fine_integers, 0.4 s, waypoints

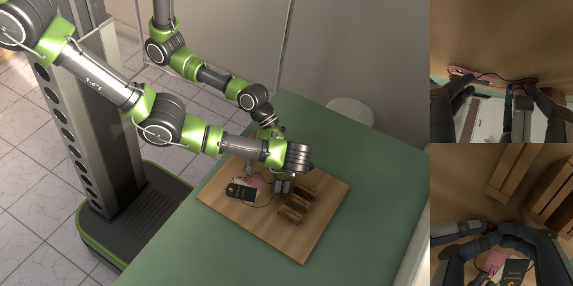R 567 90 830, -1 -9 -100, 59 -81 7, 0, tips 0 -7 128, 12 4 131, -12 2 130. L 523 103 852, 34 -67 -66, 86 51 -8, 88, tips 0 52 146, 12 -53 147, -12 -53 147. Base. Camera 786 -572 1865, -35 52 -78, 82 58 1
56721,8994,83015,29133,9414,-486,0,0,-662,12818,1152,373,13092,-1151,176,12982,52319,10350,85212,11354,20874,-6099,8810,0,5222,14594,1152,-5310,14683,-1151,-5286,14707,0,0,0

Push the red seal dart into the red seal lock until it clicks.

56673,8715,83015,29134,9398,-508,54,0,-340,12650,1152,-38,12839,-1151,5,12869,52101,10252,84676,11341,21073,-6267,9234,0,5662,14543,1152,-5262,14671,-1152,-5239,14693,75,51,1
